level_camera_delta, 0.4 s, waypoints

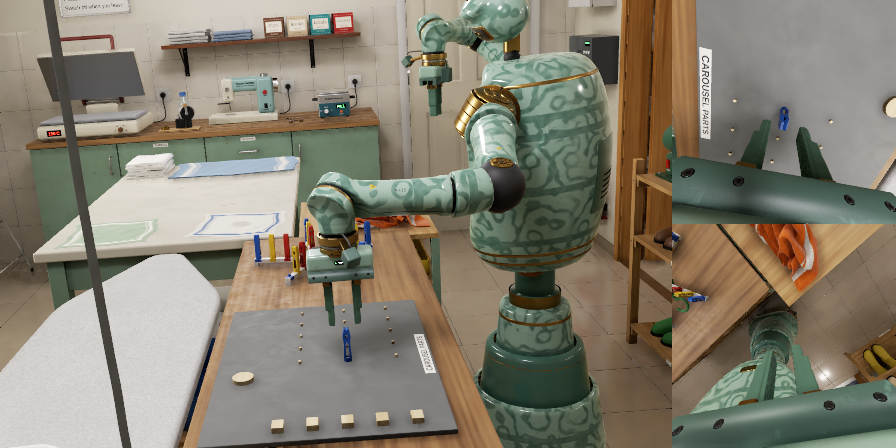R 251 270 2053, 0 100 0, 44 0 90, 21. L -19 506 1227, 2 100 0, -100 2 -2, 33. Base. Camera 598, -2 27 96, 100 7 0

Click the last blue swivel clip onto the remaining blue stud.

R500500500 L501545500500498500500 B500500500
